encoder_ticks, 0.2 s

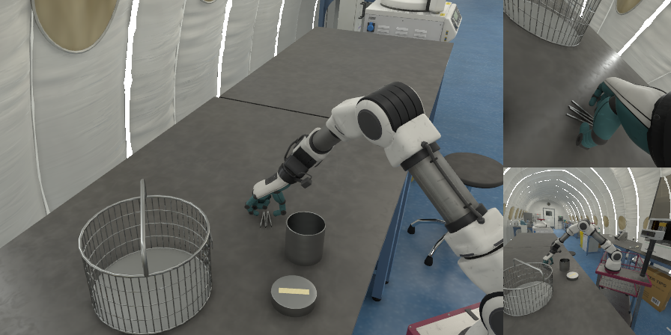R joints 66 46 -18 91 -109 -45 72, 515 -732 11, 0 0 -100, 93 -36 -1, 25, tips 17 19 107, 17 74 108, 6 44 74, -10 40 66. Camera 939 283 831, -30 -80 -51, -94 34 1
2795,2572,1846,3085,803,1536,2864,25,17,19,107,17,74,108,6,44,74,-10,40,66

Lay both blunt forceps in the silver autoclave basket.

2799,2583,1852,3087,818,1545,2846,25,16,20,107,17,74,108,6,44,74,-10,40,66
